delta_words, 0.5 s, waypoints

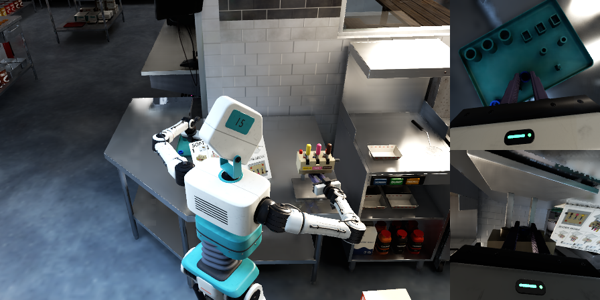R 423 1294 1641, -25 17 95, -97 0 -25, 30. L -214 1365 2035, 16 91 37, 92 0 -40, 29. Base. Camera 1397, -2 56 83, 100 4 0

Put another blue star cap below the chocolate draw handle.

R right 9 up 1 near 41 ccw 1 open 15 L right 4 up 74 near 10 tipaway 0 close 29 B500500500
